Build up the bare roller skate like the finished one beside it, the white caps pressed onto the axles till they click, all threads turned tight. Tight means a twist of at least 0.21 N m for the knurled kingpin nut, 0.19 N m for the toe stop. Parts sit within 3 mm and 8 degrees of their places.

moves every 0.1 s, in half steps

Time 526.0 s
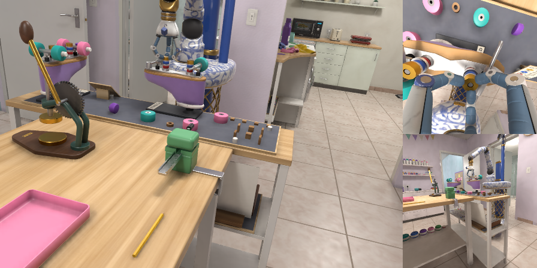C523 R471563572500600500416500555021t500481632i519508632m487510632e492461640

R498498499500506500500
R498498499500506500500
Ri471490475m517481480
R498498499500506500500
hold
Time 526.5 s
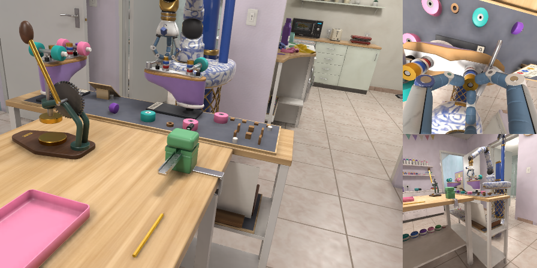C523 R471563572500600500418501557021t500481633i519507632m487510632e492461640

R498498499500506500500
R498498499502508501500
R498498499502510501500i470491475m517480480
R498500499500512500500
R498500499500512500500
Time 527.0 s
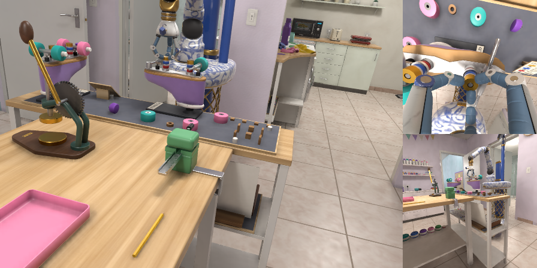C523 R471563572500600500421500561021t500481632i520507632m487510632e492461640

R498498499500512500500
R498498499500512500500t501519485i470492475m516479480
R498498499500518500500
R498498499501524498500
R497498501501526498500
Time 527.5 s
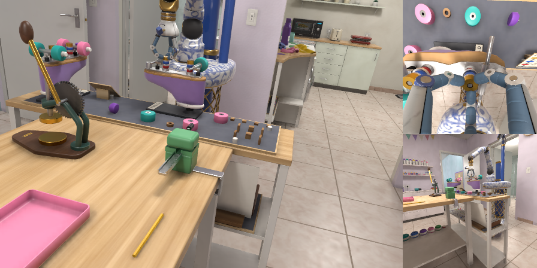C523 R471563572500600500431500572021t500481632i519505632m486511632e492461640

R499498502500526500500t501519485i470495475m516478480
R500498500500526500500
R500498500500526500500t501519485i469497475m516476480
R499498502500526500500
R499498502500526500500t501519486i468499475m515474479
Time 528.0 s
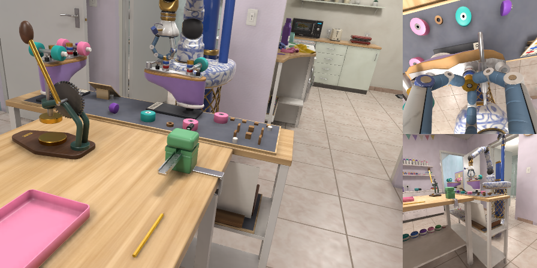C523 R471563572500600500448500585022t500481632i520503632m487512632e493461639

R500498500500526500500
R500500500500492500500
Rt501519485i468501474m515472478
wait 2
Rt501519486i469501475
Rt501512492i478500486m512481488
Rt500502499i496500498m503496499
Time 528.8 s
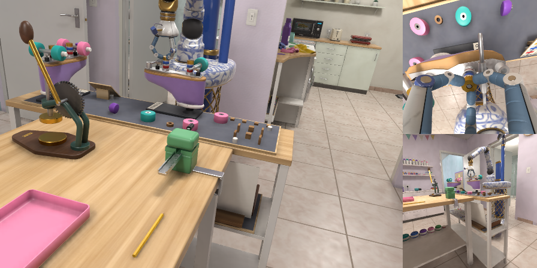C523 R471563572501600501446500584021t500481632i518504632m485512632e493461639

Rt500499500i501500500m500500501
Rt500498500i501501500m499501500
R501500503t500498500i502502500m497501500
Rt500497500i502502500
Ri502502500m497501500
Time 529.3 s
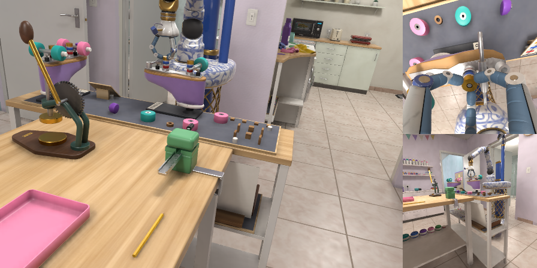C523 R471563572500600501447500585027t500478633i521505633m483513632e493461639

Rm499501500
hold
Ri499503500m499499500
R500494500i499504500
R500480500i498504500
R500468500i499503500m499499500
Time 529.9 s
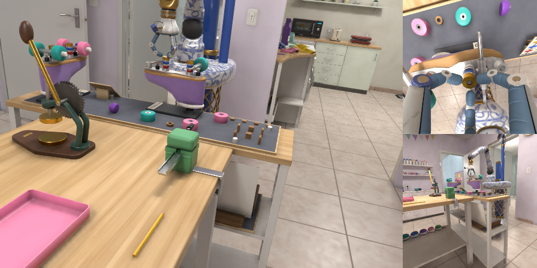C523 R471560572500600501447500585029t500477632i520510633m481512633e493461640

R500458500
R500460500
R500480500
hold
R500500500
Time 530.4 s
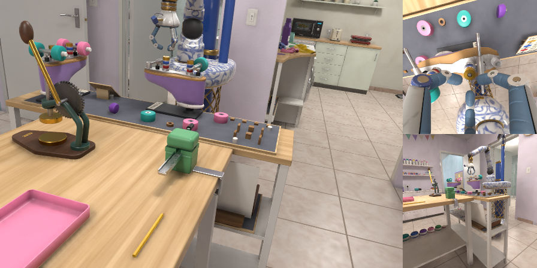C523 R471554572500600501447500585030t500477632i520511633m481512633e493460643

hold
Rt500513503i498499504m502498504
Rt500513505i503502505m497501505
Rt500519496i503502505m496502505
Rt500524485i506504505m494503505
Rt500524484i505504505m494503505
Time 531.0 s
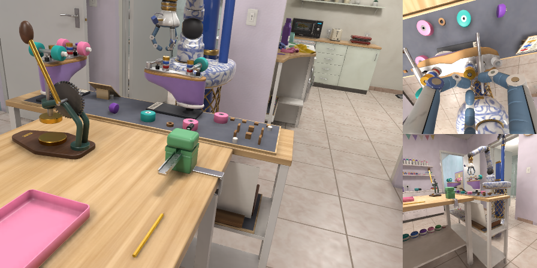C523 R471554572500600501447500585020t500497630i523513638m477513638e493460643

Rt500521482i505503505m495503505
Rt500518481i505503504m495503504
Rt500516481i505503504m495503504
Ri505503504m495503504
hold
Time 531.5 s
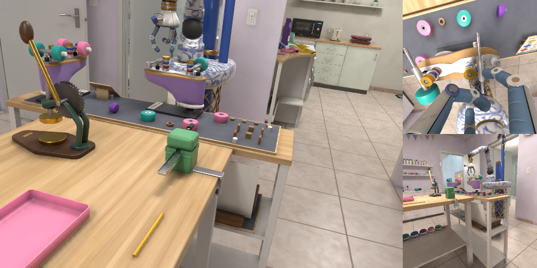C523 R471554572500600501447500585049t500527603i531518646m469518645e493460643

Rt500502498i502501501
Rt500500501
Rt500500501
R492498503501498503500t500500501
R471498508507492508500
R449498512512482515500
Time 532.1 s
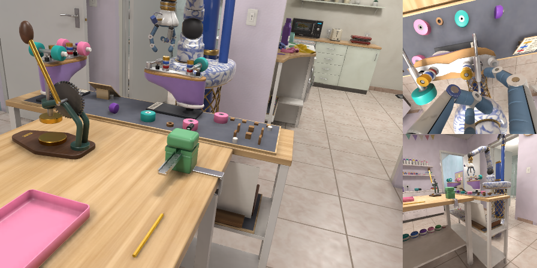C523 R468554573497600503445496583053t500528602i533519647m467519647e493460643

R436498514519474524500
R431498516526466529500
R428502517532460534500
R429502515533458537500
R431502516535460536500
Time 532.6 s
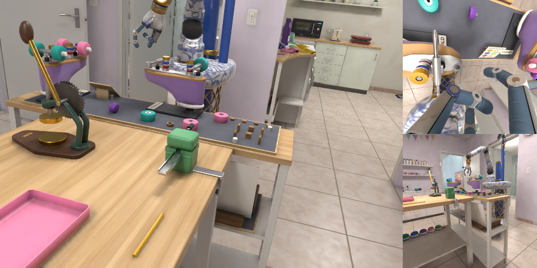C523 R448553578467592521427461556053t500528602i533519647m467519647e494463635

R431502516533462535500
R432502514531466532500
R437502513526472525500
R444502512519480519500
R459500510513488514500
